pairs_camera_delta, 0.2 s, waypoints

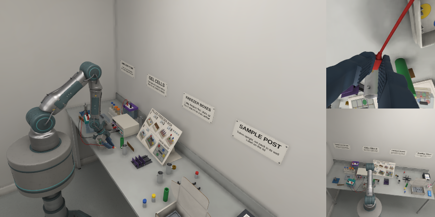R -402 290 1571, 37 78 51, 14 -59 79, 11. Base. Camera 1920, 8 -89 -45

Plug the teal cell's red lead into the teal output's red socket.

position x=-5 y=-12 z=+6 rotation rx=+0.2 ry=-0.4 rz=+0.0 grip=-11 | base forward=+0 left=+0 turn_left=+0.0
